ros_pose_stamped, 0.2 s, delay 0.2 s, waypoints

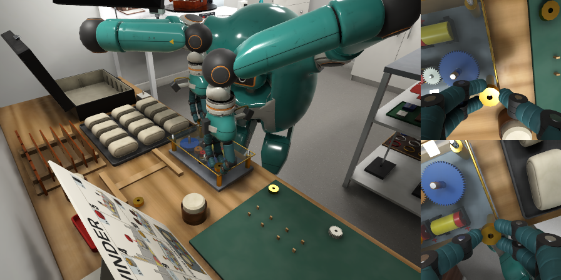R 331 -73 878, 0 0 -100, -64 -77 0, 13, tips 0 -18 144, 12 12 146, -12 13 146. L 501 69 878, -1 0 -100, 59 81 0, 14, tips 0 17 145, 12 -13 146, -12 -16 147. Base. Camera 953 273 1291, -73 -37 -57, -45 89 -1
right_pose: {position: {x: 0.3312, y: -0.0733, z: 0.8784}, orientation: {x: -0.940, y: 0.342, z: 0.002, w: 0.000}}
right_gripper: {position: 0.0133}
right_thumb: {thumb_x: 0.0000, thumb_y: -0.0180, thumb_z: 0.1443}
right_index: {index_x: 0.0115, index_y: 0.0119, index_z: 0.1459}
right_middle: {middle_x: -0.0115, middle_y: 0.0130, middle_z: 0.1458}
left_pose: {position: {x: 0.5006, y: 0.0692, z: 0.8783}, orientation: {x: -0.310, y: -0.951, z: 0.000, w: 0.005}}
left_gripper: {position: 0.0138}
left_thumb: {thumb_x: 0.0000, thumb_y: 0.0166, thumb_z: 0.1454}
left_index: {index_x: 0.0115, index_y: -0.0130, index_z: 0.1458}
left_middle: {middle_x: -0.0115, middle_y: -0.0156, middle_z: 0.1467}
base: {forward: 0.0000, left: 0.0000, turn_left: 0.000}

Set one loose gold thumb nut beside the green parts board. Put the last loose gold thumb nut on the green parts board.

right_pose: {position: {x: 0.3312, y: -0.0733, z: 0.8804}, orientation: {x: -1.000, y: 0.028, z: 0.002, w: -0.001}}
right_gripper: {position: 0.0000}
right_thumb: {thumb_x: 0.0000, thumb_y: -0.0005, thumb_z: 0.1369}
right_index: {index_x: 0.0115, index_y: -0.0023, index_z: 0.1396}
right_middle: {middle_x: -0.0115, middle_y: -0.0011, middle_z: 0.1403}
left_pose: {position: {x: 0.5024, y: 0.0701, z: 0.8823}, orientation: {x: 0.010, y: -1.000, z: -0.001, w: 0.001}}
left_gripper: {position: 0.0000}
left_thumb: {thumb_x: 0.0000, thumb_y: -0.0043, thumb_z: 0.1356}
left_index: {index_x: 0.0115, index_y: -0.0005, index_z: 0.1407}
left_middle: {middle_x: -0.0115, middle_y: 0.0043, middle_z: 0.1377}
base: {forward: -0.0005, left: 0.0003, turn_left: 0.000}
